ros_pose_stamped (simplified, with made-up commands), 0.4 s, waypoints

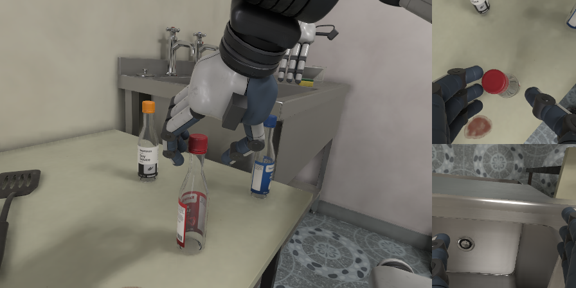R 542 -291 259, 0 0 -100, 0 100 0, 126, tips 0 -75 145, 23 74 147, 0 74 147, -23 74 147. L 572 226 173, 41 -37 -83, -86 -47 -21, 49, tips 0 34 145, 23 -33 147, 0 -32 147, -23 -33 146. Camera 429 547 296, 35 -88 -31, -91 -40 9
right_pose: {position: {x: 0.5416, y: -0.2913, z: 0.2593}, orientation: {x: 0.000, y: -1.000, z: 0.000, w: 0.000}}
right_gripper: {position: 0.1261}
right_thumb: {thumb_x: 0.0000, thumb_y: -0.0753, thumb_z: 0.1451}
right_index: {index_x: 0.0230, index_y: 0.0736, index_z: 0.1467}
right_middle: {middle_x: 0.0000, middle_y: 0.0736, middle_z: 0.1467}
right_ring: {ring_x: -0.0230, ring_y: 0.0736, ring_z: 0.1467}
left_pose: {position: {x: 0.5721, y: 0.2259, z: 0.1726}, orientation: {x: 0.809, y: -0.512, z: 0.286, w: 0.049}}
left_gripper: {position: 0.0489}
left_thumb: {thumb_x: 0.0000, thumb_y: 0.0343, thumb_z: 0.1448}
left_index: {index_x: 0.0230, index_y: -0.0325, index_z: 0.1465}
left_middle: {middle_x: 0.0000, middle_y: -0.0324, middle_z: 0.1469}
left_ring: {ring_x: -0.0230, ring_y: -0.0328, ring_z: 0.1463}

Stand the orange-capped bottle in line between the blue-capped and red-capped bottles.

right_pose: {position: {x: 0.5413, y: -0.2918, z: 0.2594}, orientation: {x: 0.000, y: -1.000, z: 0.000, w: 0.000}}
left_pose: {position: {x: 0.5901, y: 0.2120, z: 0.2372}, orientation: {x: 0.813, y: -0.508, z: 0.282, w: 0.046}}
left_gripper: {position: 0.0519}
left_thumb: {thumb_x: 0.0000, thumb_y: 0.0361, thumb_z: 0.1448}
left_index: {index_x: 0.0230, index_y: -0.0337, index_z: 0.1466}
left_middle: {middle_x: 0.0000, middle_y: -0.0336, middle_z: 0.1469}
left_ring: {ring_x: -0.0230, ring_y: -0.0341, ring_z: 0.1463}
